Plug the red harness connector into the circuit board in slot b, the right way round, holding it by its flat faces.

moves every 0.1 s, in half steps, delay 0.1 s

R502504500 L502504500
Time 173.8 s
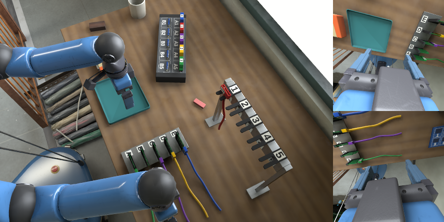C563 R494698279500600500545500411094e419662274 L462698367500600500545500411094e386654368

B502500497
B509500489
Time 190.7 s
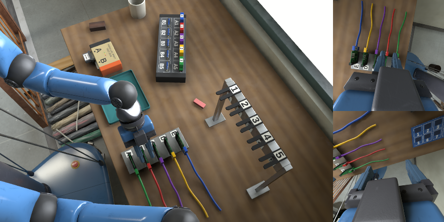C563 R505699260500600500528500404094e428662269 L482709316522587455410500457022e393664367

done
